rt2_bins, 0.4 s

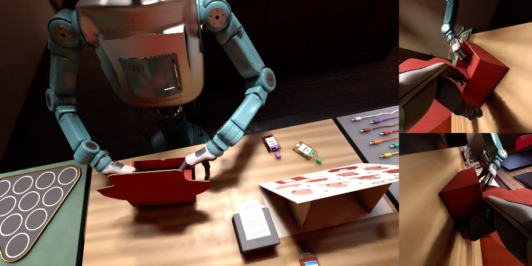R 470 -122 20, 55 17 -82, 7 97 25, 4, tips 14 41 121, 21 58 123, 5 61 125. L 469 115 68, 48 -17 -86, 1 98 -19, 74, tips 17 -1 124, 21 -90 126, 4 -90 126. Base. Camera 785 152 808, -57 0 -82, 8 100 -6

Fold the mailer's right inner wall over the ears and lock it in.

0 128 128 128 128 128 128 255 128 128 128 128 128 128 128 128 128 126 126 156 161 154 141 69 128 128 128 128 128 128 128 128 128 128 128 128
